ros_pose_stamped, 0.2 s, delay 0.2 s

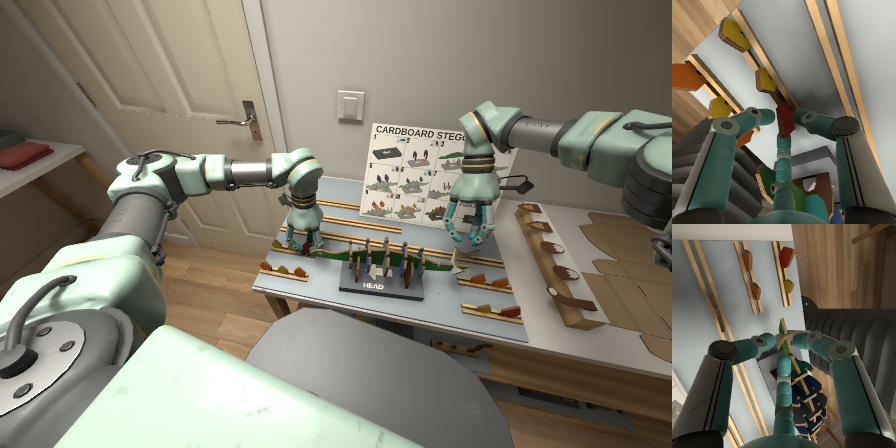R 513 -148 173, -45 -24 -86, -80 53 27, 24, tips 0 -20 146, 17 10 146, -17 10 147. L 432 242 60, -13 -2 -99, 98 14 -14, 24, tips 0 21 147, 17 -10 146, -17 -10 146. Base. Camera 100 29 585, 62 23 -75, 35 -94 0
right_pose: {position: {x: 0.5132, y: -0.1476, z: 0.1732}, orientation: {x: 0.484, y: -0.834, z: -0.008, w: 0.265}}
right_gripper: {position: 0.0240}
right_thumb: {thumb_x: 0.0000, thumb_y: -0.0200, thumb_z: 0.1464}
right_index: {index_x: 0.0175, index_y: 0.0100, index_z: 0.1463}
right_middle: {middle_x: -0.0172, middle_y: 0.0098, middle_z: 0.1466}
left_pose: {position: {x: 0.4318, y: 0.2417, z: 0.0598}, orientation: {x: -0.653, y: -0.754, z: 0.051, w: 0.045}}
left_gripper: {position: 0.0243}
left_thumb: {thumb_x: 0.0000, thumb_y: 0.0206, thumb_z: 0.1466}
left_index: {index_x: 0.0174, index_y: -0.0105, index_z: 0.1464}
left_middle: {middle_x: -0.0169, middle_y: -0.0098, middle_z: 0.1463}
base: {forward: 0.0000, left: 0.0000, turn_left: 0.000}

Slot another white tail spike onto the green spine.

right_pose: {position: {x: 0.5399, y: -0.1595, z: 0.1613}, orientation: {x: 0.625, y: -0.739, z: 0.033, w: 0.250}}
right_gripper: {position: 0.0241}
right_thumb: {thumb_x: 0.0000, thumb_y: -0.0195, thumb_z: 0.1460}
right_index: {index_x: 0.0171, index_y: 0.0097, index_z: 0.1462}
right_middle: {middle_x: -0.0167, middle_y: 0.0097, middle_z: 0.1464}
left_pose: {position: {x: 0.4318, y: 0.2415, z: 0.0599}, orientation: {x: -0.653, y: -0.754, z: 0.051, w: 0.045}}
left_gripper: {position: 0.0246}
left_index: {index_x: 0.0176, index_y: -0.0104, index_z: 0.1464}
left_middle: {middle_x: -0.0164, middle_y: -0.0096, middle_z: 0.1463}
